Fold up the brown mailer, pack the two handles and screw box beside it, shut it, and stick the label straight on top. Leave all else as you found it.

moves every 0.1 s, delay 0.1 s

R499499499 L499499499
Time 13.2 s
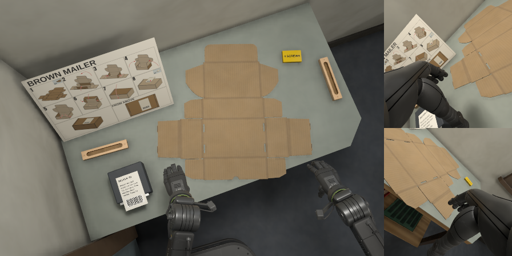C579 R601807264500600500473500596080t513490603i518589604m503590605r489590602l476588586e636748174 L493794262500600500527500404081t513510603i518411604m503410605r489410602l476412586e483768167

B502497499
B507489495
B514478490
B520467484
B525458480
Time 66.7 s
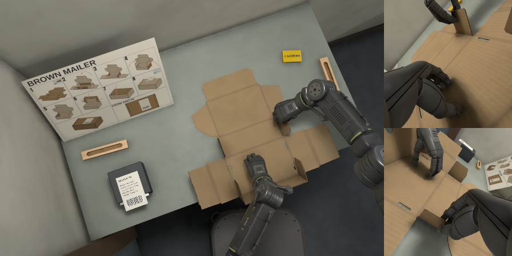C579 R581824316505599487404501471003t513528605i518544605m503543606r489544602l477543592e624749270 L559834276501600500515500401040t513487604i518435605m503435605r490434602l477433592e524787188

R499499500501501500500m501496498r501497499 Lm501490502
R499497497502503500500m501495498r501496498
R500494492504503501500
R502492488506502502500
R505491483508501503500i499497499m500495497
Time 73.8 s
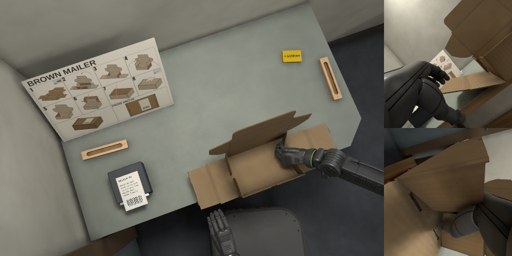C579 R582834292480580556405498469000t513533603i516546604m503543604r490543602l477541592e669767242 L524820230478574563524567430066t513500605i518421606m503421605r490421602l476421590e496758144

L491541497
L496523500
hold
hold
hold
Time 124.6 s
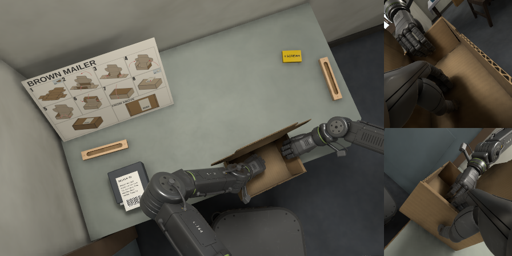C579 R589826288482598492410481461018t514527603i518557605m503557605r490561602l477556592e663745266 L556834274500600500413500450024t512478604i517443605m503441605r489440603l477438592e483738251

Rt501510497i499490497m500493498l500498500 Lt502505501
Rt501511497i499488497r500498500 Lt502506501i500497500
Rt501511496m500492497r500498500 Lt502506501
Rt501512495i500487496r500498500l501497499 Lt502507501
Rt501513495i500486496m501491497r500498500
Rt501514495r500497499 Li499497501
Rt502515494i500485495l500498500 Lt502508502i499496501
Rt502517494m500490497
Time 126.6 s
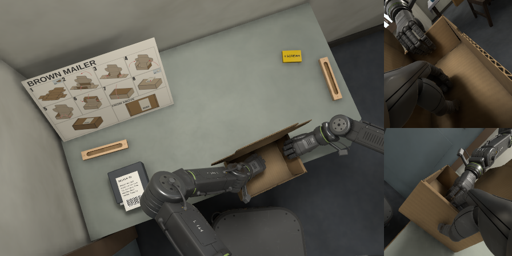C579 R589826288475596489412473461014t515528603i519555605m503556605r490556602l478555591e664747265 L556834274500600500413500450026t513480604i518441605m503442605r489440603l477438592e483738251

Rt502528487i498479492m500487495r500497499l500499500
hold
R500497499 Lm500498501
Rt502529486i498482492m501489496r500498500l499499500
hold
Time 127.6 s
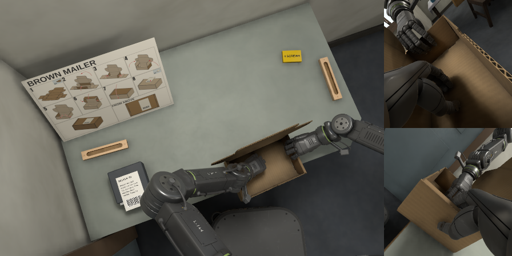C579 R589826288470594487414467462004t516530604i525546604m504548604r490550601l477553591e664749263 L556834274500600500413500450026t513480604i518442605m503441605r489440603l477438592e483738251

R503497499498499506500 Lm500498501
hold
Rt503529485i497484492m500491496r501497499l502498500
Lt500511501
hold
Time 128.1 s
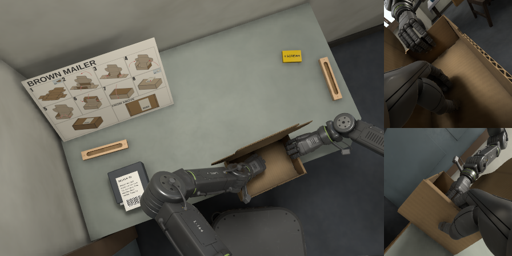C579 R590826288465592485416461462004t515530604i522547605m503548604r490550601l477554592e664752262 L556834274500600500413500450026t513480605i517441606m503441606r489440603l477438592e483738251

Ri494482490 Li500498500
R502499499500501498500t500524489i493484491m501494496r500499500 Lm500499500
R501503497502501494500t500519492i495487494m501495497l500499500 Lt499511500i501499500
R501507496503502491500t501516494i500493497m501495497
R501511494505502489500t501513495i501495498m501496498 Li501500500
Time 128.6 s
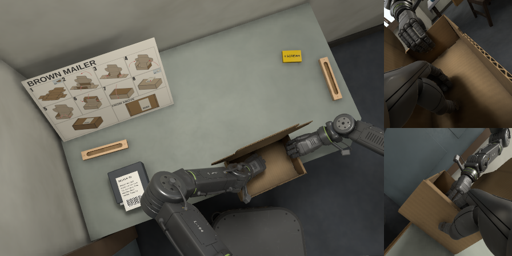C579 R590826287468594486414465462005t514531604i516548604m503548604r490550602l478553592e664751262 L556834274500600500413500450027t513480605i517440605m504441605r489440603l477438592e483738251

R501515494504502489500t502511496
R500520494504501490500t502509497 Lm499500501
R500521496t503507498m500495498 Lt499505501
R500518497501500496500i500494498m500496498 Li501501501
R501516498t503507498i500496499m500497499 Lt499502501
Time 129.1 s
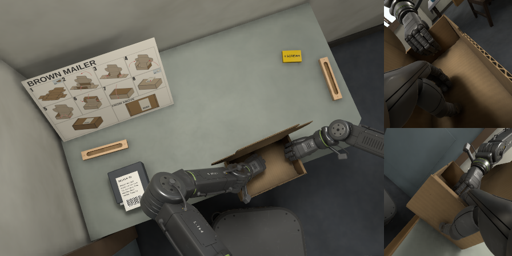C579 R590831286479598492410478461005t513530603i517548604m504548604r490550602l478554592e664749263 L556834274500600500413500450032t513485605i518440605m503441605r489440603l477438592e483738251

R501515499t502508498m500498499r499500500l501499500 Lt499502500
R502515499i500498500m500499500 Lt499501500
R502515499t499510497i501497499l499500500 Lt499500500i501502500
R503515499 Lm500501500
Lt499499500i501503499
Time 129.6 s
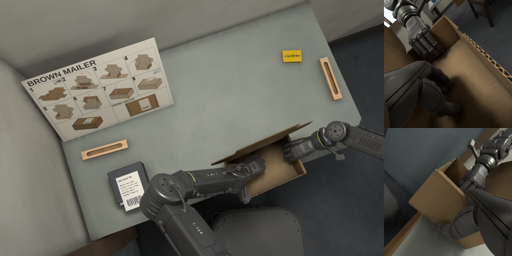C579 R590833286481598494410480460006t514529604i517547604m504548604r489549602l477554592e662750263 L556834274501600501413501450032t513484605i518439606m503440606r489440603l477438592e483739251

Lt499498500m501501499
Lt499497500
Li500502500
Lt500498500
R503512499t500514496i499496499m499498500r500499500l501498500 Lt500497500i499503500
R502506499499501500500t502524489i499491496m500496498r501498499 L499504500
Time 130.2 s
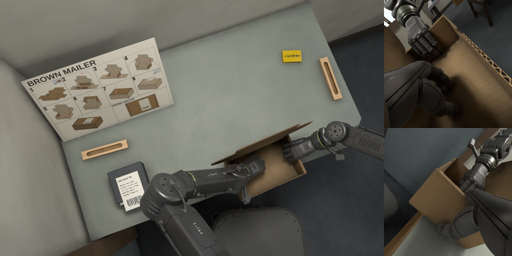C579 R590833286481598494410480460006t514529604i518547604m504548604r489549602l476555592e662750263 L556834274500600500413500450029t512482604i518441605m504441605r489440603l477438592e483738251

R499500500500500500500t503531484i499486494m500493497r501497499l501497499 L498501501t501496500
R492499501 L491500503
R483499503499501501500t503531483i499485493m500493497 L483500505t501496500
R473499504e478503507 L473500505500501500500
R466499505499502501500r500497499l500501501 L466500506
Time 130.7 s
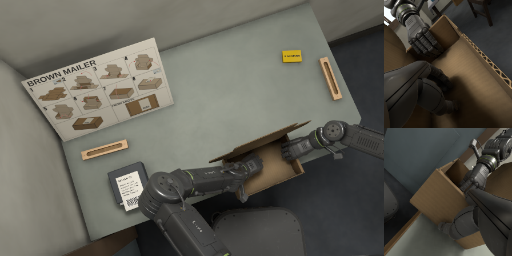C579 R587833287482598494410481460004t514531604i515547604m503547604r490548601l477552591e662750264 L553834275500600500413500450025t512479605i517443605m504441605r489440603l477438592e482737250

R461499506 L461500508501502500500
R458499507500503501500 L458501509i500498500
R456499508i503484492m501493496l500498500 L456500510500502500500t501500500
R455499508 L455500510t501501500
R455499508500502501500e456504504 L455500511500502500500
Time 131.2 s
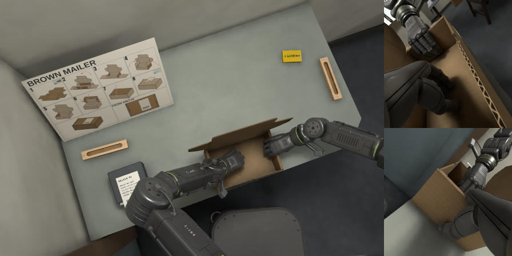C579 R571833290482598494409481462003t514531603i514547604m503547604r490547601l476552592e649752267 L536834279500600500412500452024t512478604i517442605m504441605r489440603l477438592e475732247

R457499508i503483492l499498500 L455501510t501502500
R459499507501502501500 L458500510t500502500
R462499507501502501500 L461500509500501500500
R466499505 L466500508500502501500
R472499505500502501500t501523489i500487494m500494497r500499500l500499500 L472500506t500502500
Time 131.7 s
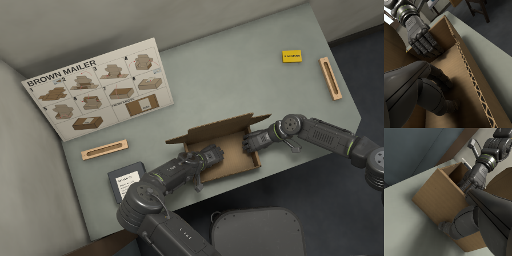C579 R553833294482598494409481464003t515531603i517547604m504547604r490547601l475550592e631754268 L518834283501600500411501454026t513479604i517441605m504441605r489440603l477438592e471728244

R482499502t500508497i500496498m500498499 L481496504
Rt500499500i500501500m500501500r500501500l500501500 L491491502
Rt500499500i500501500m500501500r500502500l500502500 L498477500
Rt500499500i500502500m500502500r500503500l500503500 L501468499t500499500
Rt500499500i500502500m500503500r500503500l500504500 L501471499
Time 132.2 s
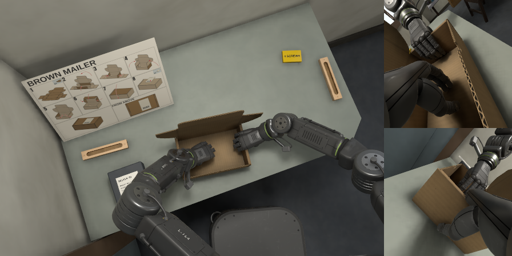C579 R547833295481598494408480465008t515528604i516550605m504548604r490548601l475551592e622754266 L512828284500600500411500455027t513481604i517442605m504441605r489440603l477438592e469721243

Rt499495500i500506500m500506500r500506500l500507500 L501483499
Rt498493500i501507500m500507501r500507501l500507500
Rt498495500i501505500r500506501l501505500
Ri501502501
Rr500502500l501501500
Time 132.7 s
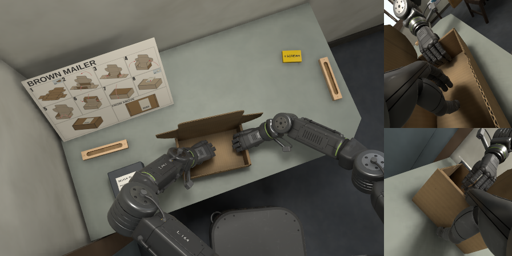C579 R547833295481598494408480465022t513522604i517557605m504556605r490557602l476559592e622754266 L512824284500600500411500455026t513480604i517442605m504441605r489440603l477438592e468717243

Rm500501500
hold
L502499498
hold
L502498498
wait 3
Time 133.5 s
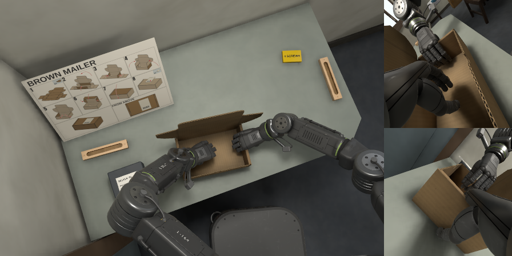C579 R547833295481598494408480465022t513522604i517557606m504557605r490558602l476559592e622754266 L512824284500600500411500455026t513480604i517442605m504441605r489440603l477438592e468717243

R501479500t500498500i500502499m500502500r500502500l501502500 L501488499
R501458500e525473520 L501476499
R501440499i500502500l500501500e532461526 L501465499
R502439498e528459523 L501460499
R501455497 L501451499
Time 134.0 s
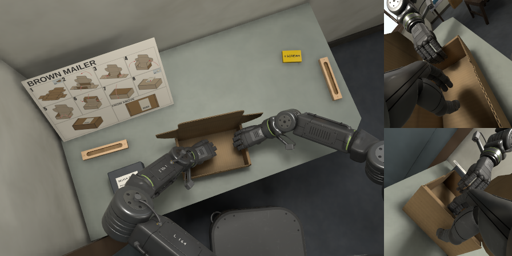C579 R547820295481598495408481466026t513520604i517559605m504559605r490559602l477561592e629748271 L512816284500600500411500455026t513480604i517442605m504441605r489440603l477438592e466713241

R501475498 L500443499
L500436499
L501433499e482481462
L501431499e484488462
L501431499e485496462
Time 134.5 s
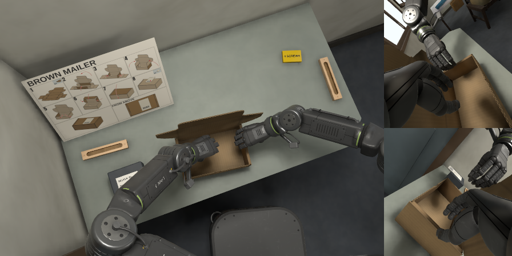C579 R547811295481598494408480466026t513520604i517559605m504559605r490559602l477561592e634740275 L512792284500600500411500455026t513480604i517442605m504441605r489440603l477438592e459703229

L501431499e487502465
L501431499e490506471
L501431499e493506478
L500431499e496502485
R501499499 L500431499
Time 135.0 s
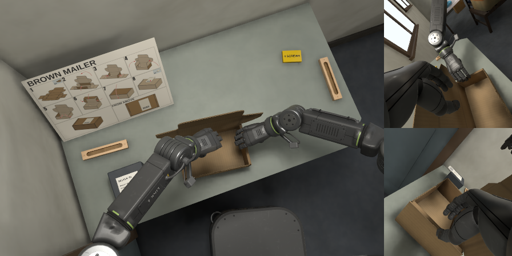C579 R547811295481598494408480466026t513520604i517559605m504559605r490559602l477561592e634740275 L512764284500600501411500455026t513480604i517442605m504441605r489440603l477438592e454703214

L501435499
L502453498
L502474498
hold
hold
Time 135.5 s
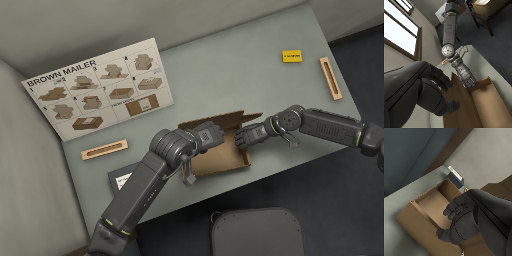C579 R547811295481598494408480466026t513520604i517559605m504559605r490559602l477561592e634740275 L512744284500600500411500455026t513480604i517442605m504441605r489440603l477438592e454701211

hold
L501499499
hold
hold
R502499498
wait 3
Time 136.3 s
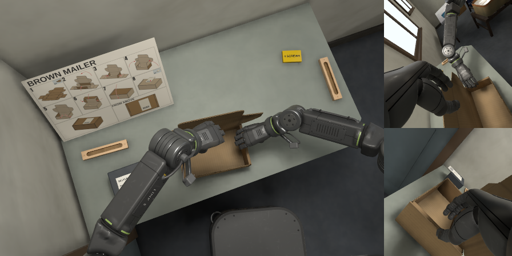C579 R547811294481598494408480466026t513520604i517559605m504559605r490559602l477561592e634740275 L512744284500600500411500455026t513480604i517442605m504441605r489440603l477438592e454701211

hold
L502499500501500499500
L505498502502502496500
L508496507504504491500
R501499499 L511494513508505487500
L512492520512505482500
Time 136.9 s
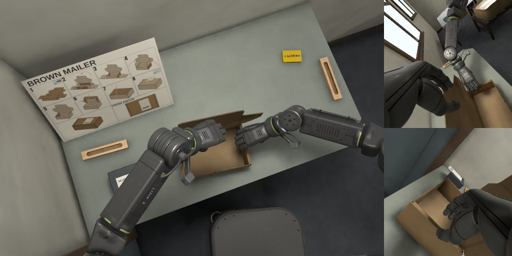C579 R547811294481598494408480466026t513520604i517559605m504559605r490559602l477561592e634740275 L514743286508600504410509458026t513480604i517442605m504441605r489440603l477438592e454701212

L510489529517503478500
L505486538522500476500
L495485548527493476500
R501499499 L480486558530485478500
L461492565531476482500
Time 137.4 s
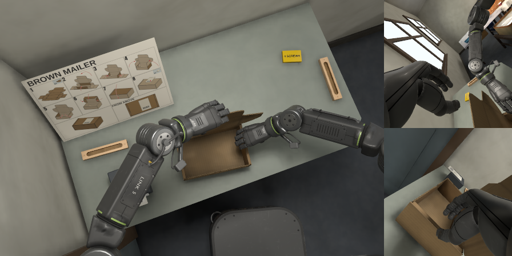C579 R547811294481598494408480466026t513520604i517559605m504559605r490559602l477561592e634740275 L516738301535589529417544465026t513480604i517441605m504441605r489440603l477438592e454704213

L439501568529466489500
L416517565525458497500
L394535555516451506500e501525501
L378556538505447513500e501525499
L370573516492447516500e502525499
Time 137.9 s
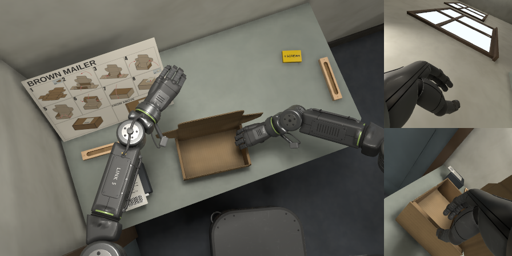C579 R547811295481598494408480466026t513520604i517559605m504559605r490559602l477561592e634740275 L486742329515568572444566450026t513480604i517441605m504441605r489440603l477438592e454714214

L378586494480451511500e503529498
L395589478474457501500e504530501
L417589465472463491500e506534499
L435587456473468485500e507533498
L450583448475473481500e507533495
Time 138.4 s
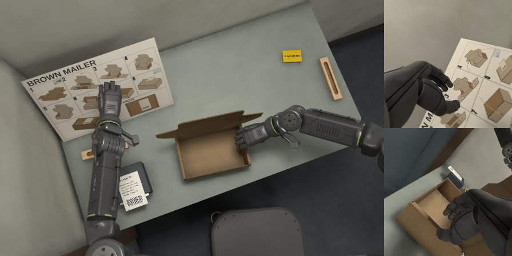C579 R547811294481598494408480466026t513520604i517559605m504559605r490559602l477561592e634740275 L439777324472585544485542410026t513480604i517441605m504441605r489440603l477438592e455724214

L462577443477477480500e507530492
L473568443480481481500e506527491
L481557447483485482500e506522491
L488544454487489485500e505518492
L493532464491492488500e504514494
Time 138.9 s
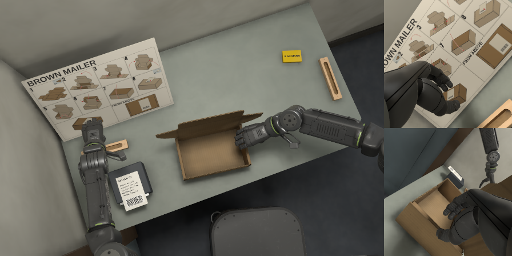C579 R547811294481598494408480466026t513520604i517559605m504559605r490559602l477561592e634740275 L426807301490599510520512403026t513480604i517441605m504441605r489440603l477438592e457735210

L497520475494494492500
L499511486
hold
hold
hold
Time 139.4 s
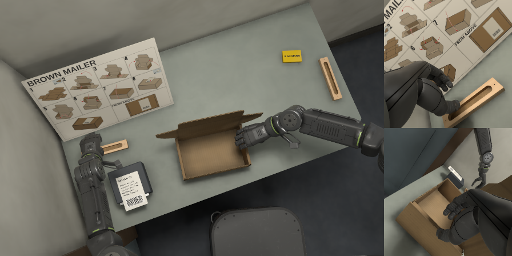C579 R547811294481598494408480466026t513520604i517559605m504559605r490559602l477561592e634740275 L424814293499600503528503404026t513480604i517441605m504441605r489440603l477438592e458739208

hold
hold
L502498499
L502497498
hold
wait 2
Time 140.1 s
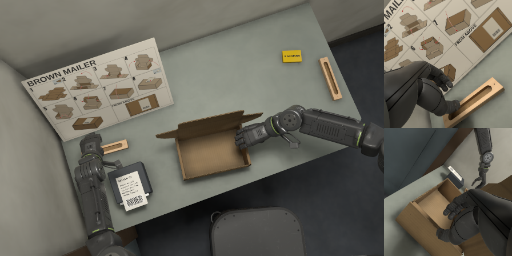C579 R547811294481598494408480465026t513520604i517559605m504559605r490559602l477561592e634740275 L425814293499600503527503404026t513480604i517441605m504441605r489440603l477438592e458738208

L501508499t499502500i500498500m500498500r500499500l500499500
L501515499t499508500i500493500m500493500r500493500l500493500
L501515499t500512500i500488500m500489500r500490500l501491500
L501508499r500490499
Ll500496500
Lt500502500r500498500l499497500
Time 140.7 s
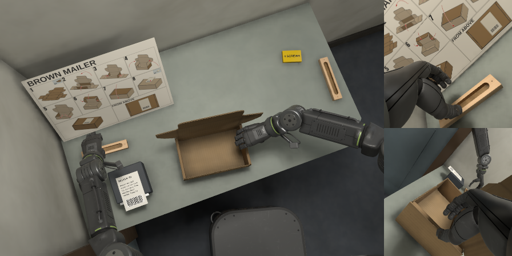C579 R547811295481598494408480466026t513520604i517559605m504559605r490559602l477561592e634740275 L425819293499600503527503404048t513491604i517430605m504431605r489430602l478430592e460742209

hold
Ll500499500
L501508500
L499525501
L499536501500501500500
L500537500
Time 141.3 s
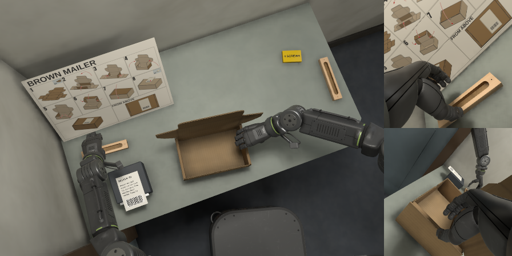C579 R547811294481598494408480466026t513520604i517559605m504559605r490559602l477561592e634740275 L424821293499600503527503404050t513492604i517429605m504430605r489429602l477427592e461744211

L502528499
L502516498
hold
hold
Lt500494500i500506500m500505500r500506500l500505500
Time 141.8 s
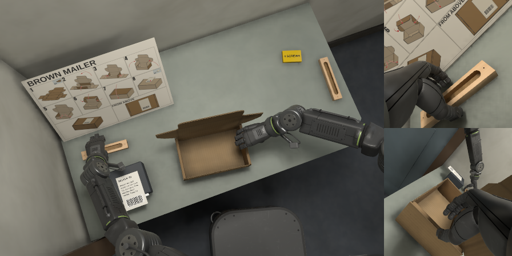C579 R547811294481598494408480466026t513520604i517559605m504559605r490559602l477561592e634740275 L424833293499600503527503404050t513492604i517429605m504430605r489429602l477427592e468752218

Lt500488500i500511500m500511500r500511500l500511500
Lt500488500i500512500m500512500r500512500l500511500
Lt500496500i500505500m500504500r500505500l500505500
Lt500493499i500504500m500501500r500505500l500505500
Lt501484496i500507498m500502499
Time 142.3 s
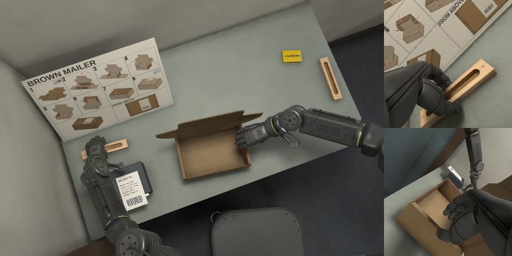C579 R547811294481598494408480466026t513520604i517559605m504559605r490559602l477561592e634740275 L424833293499600503527503404029t513482605i517440605m504440605r489440603l477438592e468752218

Lt502475492i500512496m500506498r500504499
Lt502476492i500513496r501506498
Lt502476492i500515496m500508498l500503500
Lt501476492r501505499
Li499515496m500507498r500504499
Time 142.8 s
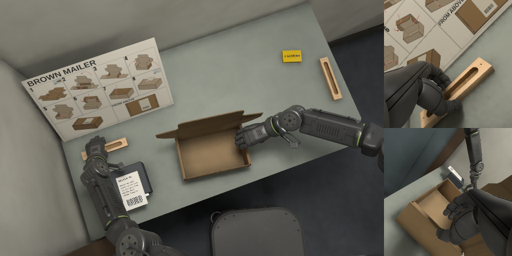C579 R547811294481598494408480466026t513520604i517559605m504559605r490559602l477561592e634740275 L424833293499600503527503404026t514479604i518441605m504441605r490442602l477442592e468752218

hold
hold
L502498499
Lt500477492i500513497m500505499e506507501
Le509512501
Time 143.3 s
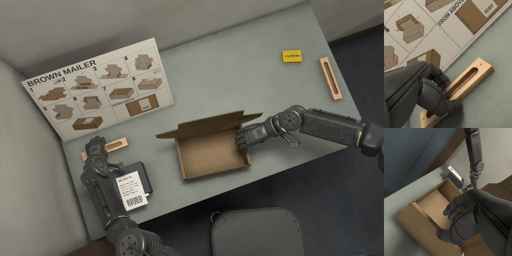C579 R547811294481598494408480466026t513520604i517559605m504559605r490559602l477561592e634740275 L424833293499600503527503404026t514480604i517441605m503442605r489443602l477444592e468752218

Lt499478493e512515501
Lt499479493e513515502
Le514515504
Lt499481494i500512497e515515506
Le516514508
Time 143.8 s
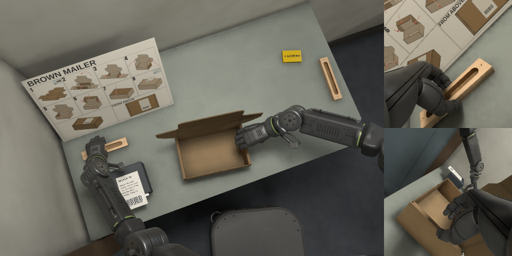C579 R547811294481598494408480466026t513520604i517559605m504559605r490559602l477561592e634740275 L424832293499600503526503404026t513479604i518441605m503441605r489442602l477444592e473759218

L501498499t499482494i500511497r501503499e516513510
Lm501505498e516511512
Le515509513
Lt500478493i499512497
Lt500476492i499513496m500506498
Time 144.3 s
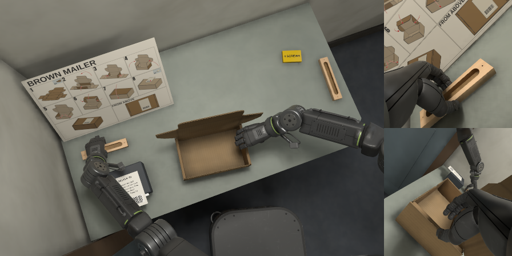C579 R547811294481598494408480466026t513520604i517559605m504559605r490559602l477561592e634740275 L424832293499600503526503404026t513480604i518441605m504441605r490442602l477444592e478763220

Lt501475491r500504499
Li500514496
hold
hold
R501490497 L501484499
R502483495 L501469499t501477492i500513496
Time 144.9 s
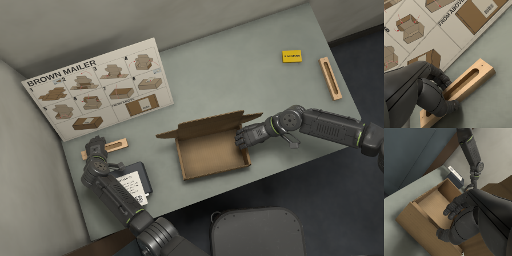C579 R547811294481598494408480466026t513520604i517559605m504559605r490559602l477561592e634740275 L424832293499600503527503404026t512480604i518442605m504441605r490442602l477444592e480764221

R502483495 L501451498501501500500
L502440498502501500500t501478493i499512497e495503480
L502434498503502500500
L502432499503502500500t501479494m500505499
L503432499503502500500i500512497
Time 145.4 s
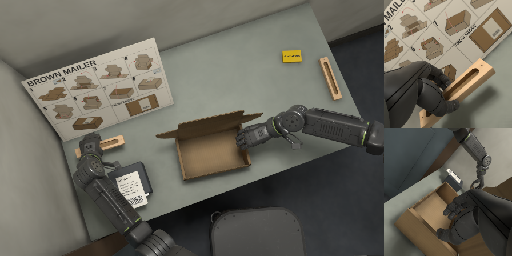C579 R547807293481598495408480465026t513520604i517559605m504559605r490559602l477561592e636737276 L424812293499600505525505403026t513480604i517441605m504441605r490442602l477444592e478766213

L507434500503503499500
L514438501504504499500t500480494r500503499
L524443502505505499500e488492486
L535449504507506500500e486491479
L545454506508507500500e488492478
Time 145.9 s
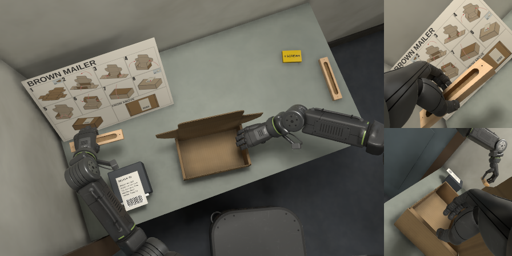C579 R547807293481598494408480465026t513520604i517559605m504559605r490559602l477561592e636737276 L429786294499599510521510403026t513480604i517441605m504441605r489442602l477444592e474763208

L552458507509508499500e490492479
L556460508509509499500e494495485
L557462508509509499500
L557462508509509499500e497497495
L556461508509508499500e495494497
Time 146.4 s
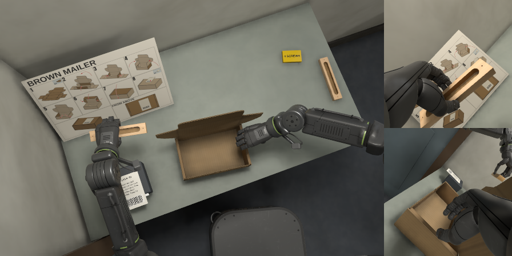C579 R547807293481598494408480465026t513520604i517559605m504559605r490559602l477561592e636737276 L452768298501597523509523403026t513480604i517441605m504441605r489442602l477444592e471761200

L556461508509508499500e495494501
L557464508509508499500
R501499499 L558466508509509499500
L560472509509509499500
L562477509509509499500
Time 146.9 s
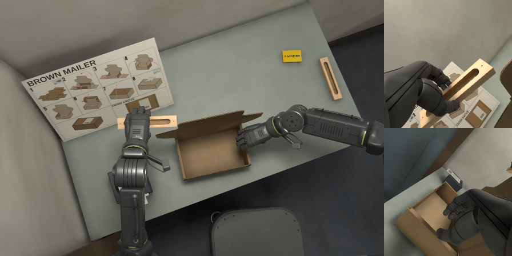C579 R547807293481598494408480465026t513520604i517559605m504559605r490559602l477561592e636737276 L472755302504594533499534406026t512480604i517441605m504441605r489442602l477444592e470759201

L564484510510508499500
L566489510510508499500
L567492510510508500500
L567493510509508500500
L567494509509508500500
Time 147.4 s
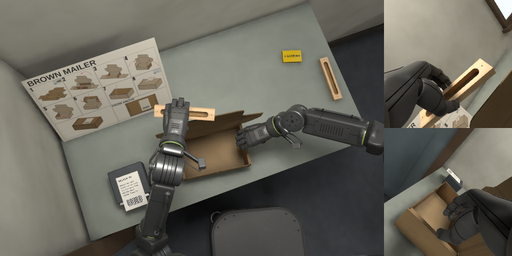C579 R547807293481598494408480465026t513520604i517559605m504559605r490559602l477561592e636737276 L499750307508589545489545412026t512480604i517441605m504441605r489442602l477444592e475764208

L567494510509509499500e530518525
L567494510509509499500
L564495509509508499500
L546496506
L526497502504503500500
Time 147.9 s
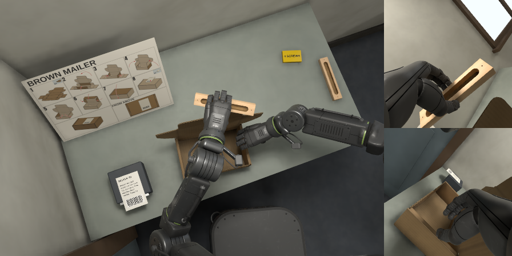C579 R547807293481598494408480466026t513520604i517559605m504559605r490559602l477561592e636737276 L525748312514583554480556419026t512480604i517441605m504441605r489442602l477444592e486771218

hold
hold
hold
hold
hold
hold
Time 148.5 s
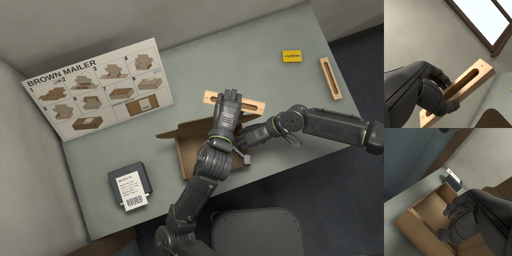C579 R547807293481598494408480466026t513520604i517559605m504559605r490559602l477561592e636737276 L529747313515582556479558421026t512480604i517441605m504441605r489442602l477444592e490772220

L500500499
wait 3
B500499500
B500493500
B500481500
B500467500
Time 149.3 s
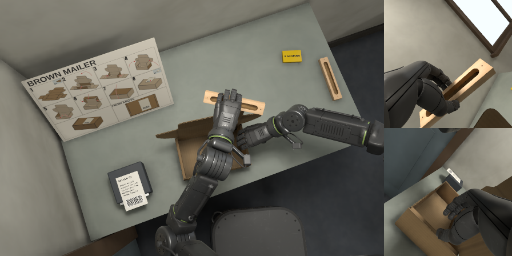C579 R549807294482598494408481465026t513520604i517559605m504559605r490559602l477561592e640737277 L531748313515582556479558421026t512480604i517441605m504441605r489442602l477444592e493772220

B501454499
B501444499
B501438499
B500436499
B501437499
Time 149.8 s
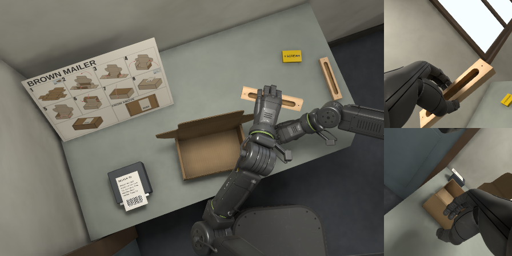C579 R580807297481598494408480466026t513520604i517559605m504559605r490559602l477561592e669737279 L562747316515582555478557421026t512480604i517441605m504441605r489442602l477444592e522772223

B501440500
B501448500
B500458499
B500470499
B500484500
